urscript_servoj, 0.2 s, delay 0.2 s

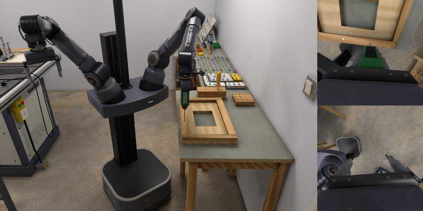R joints -30 -28 -41 91 -39 104 -20, 204 -485 401, 0 0 -100, 0 -100 0, 110. L joints 13 31 39 109 -44 63 106, 412 130 190, 1 1 -100, 83 -55 0, 42. Torso joints 586. Base. Camera 1305 -619 810, -73 47 -49, 56 83 -2
servoj([-0.5178, -0.4933, -0.7142, 1.5896, -0.6862, 1.8135, -0.3554]) # right
rq_move(0) # right
servoj([0.2241, 0.5394, 0.6721, 1.9067, -0.7606, 1.0965, 1.8473]) # left
rq_move(158) # left
set_torso([0.586])
set_base([0.000, 0.000, 0.0000])

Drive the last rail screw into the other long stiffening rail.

servoj([-0.5175, -0.4933, -0.7133, 1.5893, -0.6861, 1.8141, -0.3552]) # right
servoj([0.2667, 0.4991, 0.7154, 1.8894, -0.7221, 1.1430, 1.7767]) # left
rq_move(181) # left
